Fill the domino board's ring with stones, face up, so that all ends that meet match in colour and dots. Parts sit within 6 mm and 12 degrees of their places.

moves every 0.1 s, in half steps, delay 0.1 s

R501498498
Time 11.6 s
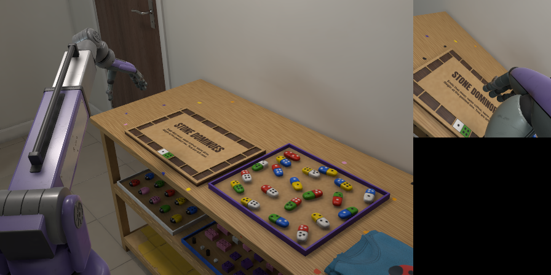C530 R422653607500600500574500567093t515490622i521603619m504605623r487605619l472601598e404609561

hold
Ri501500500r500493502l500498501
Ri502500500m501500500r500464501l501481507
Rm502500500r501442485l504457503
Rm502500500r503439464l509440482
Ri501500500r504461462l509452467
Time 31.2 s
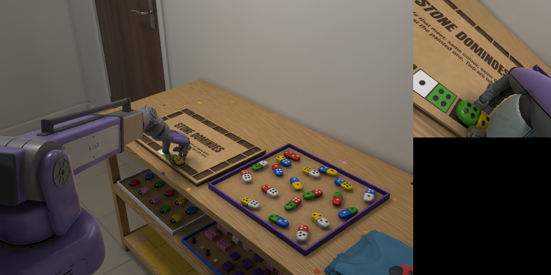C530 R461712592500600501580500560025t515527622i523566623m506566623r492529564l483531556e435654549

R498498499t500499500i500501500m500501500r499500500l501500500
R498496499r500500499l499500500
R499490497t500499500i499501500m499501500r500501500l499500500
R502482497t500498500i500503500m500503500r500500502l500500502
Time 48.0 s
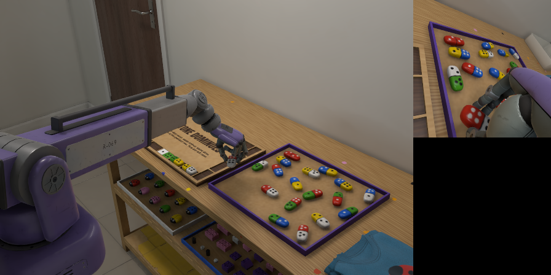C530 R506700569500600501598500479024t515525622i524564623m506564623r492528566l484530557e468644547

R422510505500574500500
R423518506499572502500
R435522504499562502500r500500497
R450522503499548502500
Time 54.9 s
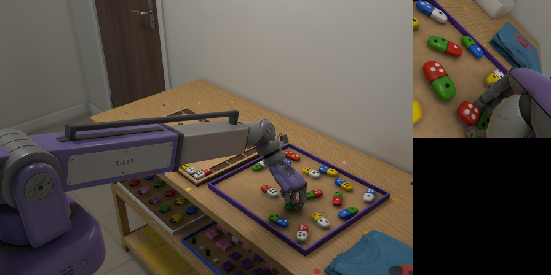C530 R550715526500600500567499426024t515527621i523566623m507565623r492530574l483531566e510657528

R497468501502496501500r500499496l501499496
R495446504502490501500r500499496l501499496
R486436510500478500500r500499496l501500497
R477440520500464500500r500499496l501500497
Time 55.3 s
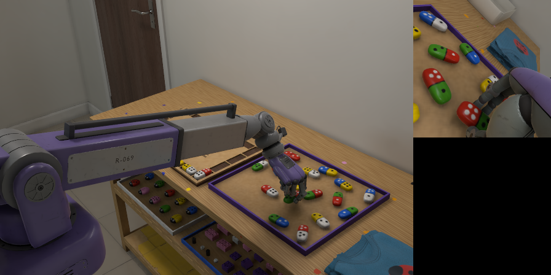C530 R549709527500600500570500428024t515526622i524566623m506565623r492529571l483530562e509652528

R466456533500446500500r500499496
R458476541500432500500
R452492547501424498500r500500496l500501499
R450498549503420499500
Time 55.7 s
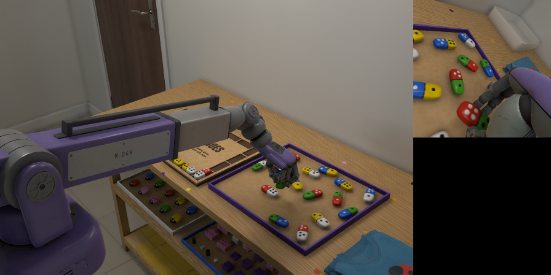C530 R542700535500600499593500464024t515526622i524566623m506565623r492528567l484530558e499644525

R450500549502418501500
R450500549502418501500
R450498549503418499500
R450498549503418499500
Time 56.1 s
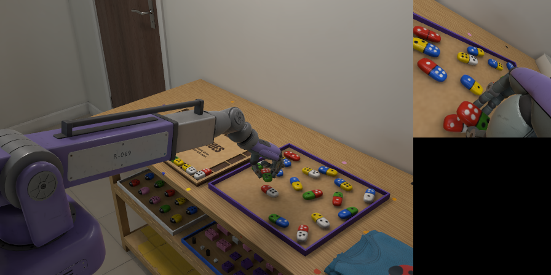C530 R532700544500600499599500515024t515526622i524566623m506565623r492528565l483531557e489643519

R449498550502418501500
R452500550502418501500
R452500550502418501500
R452500550502418501500
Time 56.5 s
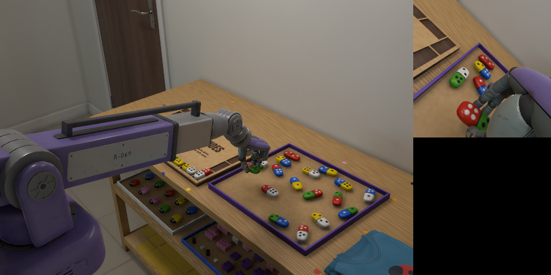C530 R521700556501600499568500573024t515526622i524566623m506565623r492528565l483531557e487643516

R450502549502418501500
R452506550502418504500
R451510551502416504500
R451512551501418503500
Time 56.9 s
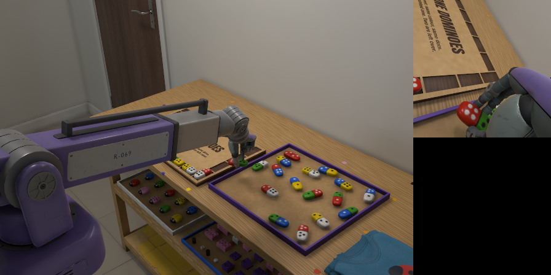C530 R511701567501600499516501599024t515526622i524566623m506565623r492528565l483531557e492644520

R450514549502420501500
R453514548501422503500
R459514543501432503500
R468512534501446503500t500512497i499495499r499501498
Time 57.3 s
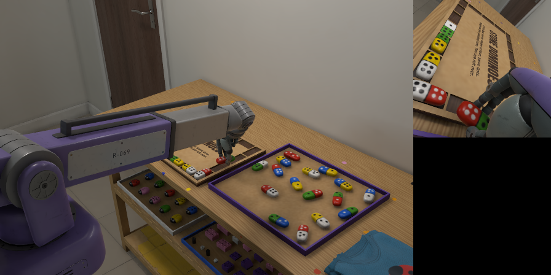C530 R502704576501600499467501594024t515526622i524566623m506565623r492528565l483531557e498647533

R478508522501462503500
R488502511501478503500
R493500503
hold
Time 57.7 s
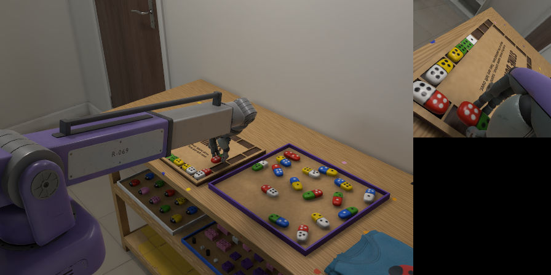C530 R497706582500600500440500580024t515526622i523566623m506565623r492529565l483531557e500649543

hold
hold
R501506498500496500500
R502516501500492500500
R502522501500492500500
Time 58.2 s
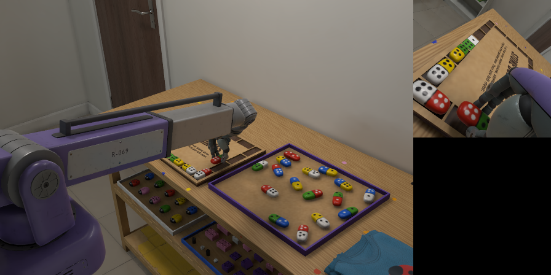C530 R497707582500600500438500579024t515526622i523566623m506565623r492529565l483531557e501650543

R501522498500494500500
R499516497
R499508497
hold
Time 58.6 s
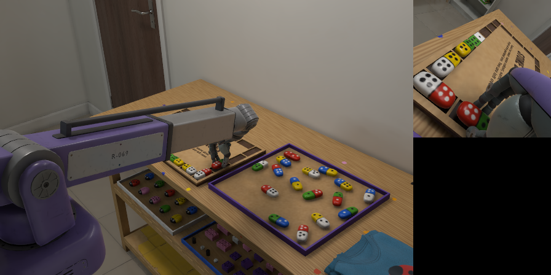C530 R497712582500600500436500576024t515526622i523566623m506565623r492529565l483531557e502654545

R501498498
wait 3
R498498496t500506499i500498500m500496499r500500499l501500500
Rt499500500i500499500m499500500r500500501l500500501
Rt500499500i500501500m500501500r499500500l500500501
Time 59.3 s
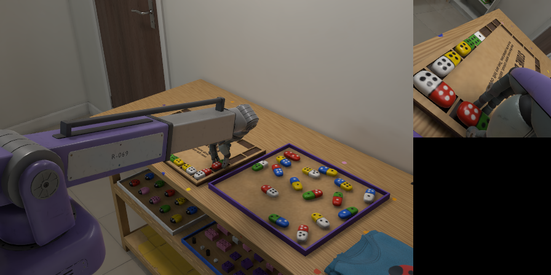C530 R497712582500600500436500577024t515526622i523566623m506565623r492529565l483531557e502655545

R499496497r500500499l500500501
R499492497t501500500i500502500m500501500r500500499l501500500
R501484498t500498500i500503500m500503500r500500501l500500501
R507466497t500495500i500506500m500508500r500500503l500499504
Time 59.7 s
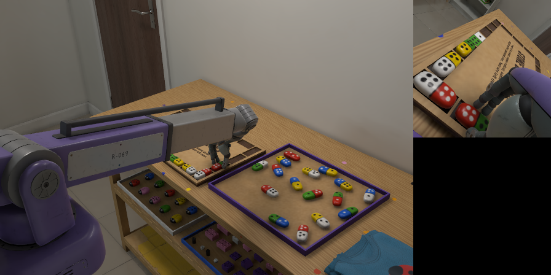C530 R497712582500600500436500577027t515525622i523567623m506566623r492529565l483531557e502655544

R515450496501500498500t500494500i500508500m500509500r500501507l500500504
R531448494504500498500t500496500i500506500r500501505l500501506
R552456494505500496500l500501505
R576478491504500493500r499502506l500501507
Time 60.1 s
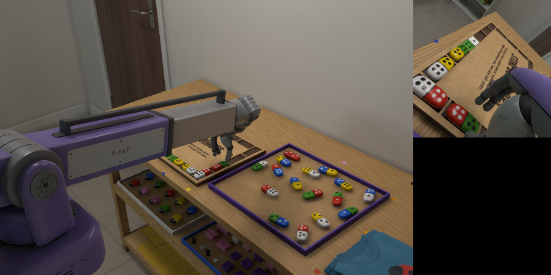C530 R500703582501600501436500577041t515519622i524575623m506575623r492529571l482531561e504647544

R593498488504502493500r500501503l500501504
R597512488507502493500r500501503
R594520489507502493500r500501502l500501502
R577522489504500493500l500501502
